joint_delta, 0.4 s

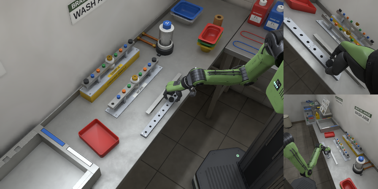R joints -6 20 117 -78 34, 441 -283 29, 0 0 -100, 90 -44 0, 24, tips 15 20 124, 15 74 125, 6 44 74, -10 40 66. Torso joints 776. Base. Camera 736 567 1183, -10 -61 -79, -99 14 1

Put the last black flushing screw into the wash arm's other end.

R500502501499501489t500508500i499491500m500500499r500500500 B500500500
